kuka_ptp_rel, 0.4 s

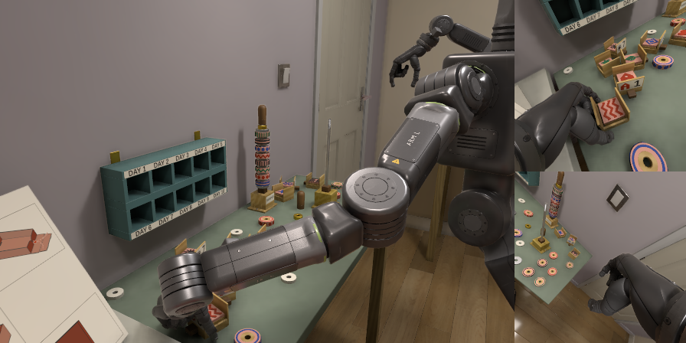R joints 110 76 -78 109 100 -80 7, 420 -321 405, 0 0 -100, 87 50 0, 35, tips 15 13 124, 15 81 126, 6 43 74, -10 40 66, -22 39 59. L joints 160 119 -148 41 110 -74 -61, 219 693 16, 2 -37 -93, -100 -6 0, 45, tips 15 -6 125, 15 -88 125, 6 -44 74, -10 -40 66, -22 -39 59. Torso joints 307. Base. Camera -317 993 499, 73 -61 -29, -64 -77 -1

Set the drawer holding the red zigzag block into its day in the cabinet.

R: GRIP(35.1)
L: GRIP(21.0)
L: SET_thumb({thumb_x -0.1, thumb_y -12.2, thumb_z 0.1})
L: SET_index({index_x 0.0, index_y 6.8, index_z 0.1})
